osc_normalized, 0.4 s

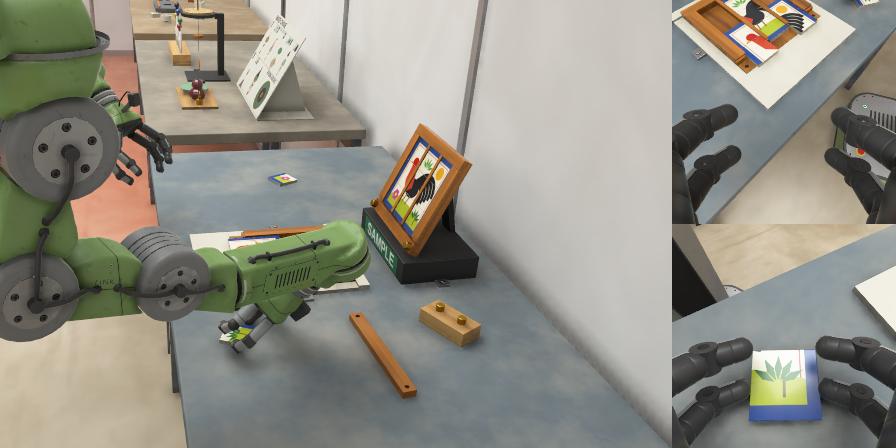R 400 -86 819, -40 59 -71, 83 56 0, 42, tips 18 -28 131, 18 29 130, -18 34 133, -18 -34 134. L 494 336 945, 18 -69 -70, -97 -26 0, 70, tips 18 43 145, 18 -43 145, -18 -43 145, -18 42 146. Base. Camera -195 -890 1510, 64 63 -44, 72 -69 7

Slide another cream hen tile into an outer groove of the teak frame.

[-0.003, -0.001, 0.001, 0.000, 0.000, 0.000, 0.61, 0.000, 0.024, -0.010, 0.000, -0.101, -0.030, 0.000, -0.130, -0.056, 0.000, 0.130, -0.061, -0.003, -0.001, 0.002, 0.000, 0.000, 0.000, -0.10, 0.000, 0.000, 0.000, 0.000, 0.000, 0.000, 0.000, 0.000, 0.000, 0.000, 0.000, 0.000, 0.000, 0.000, 0.000]
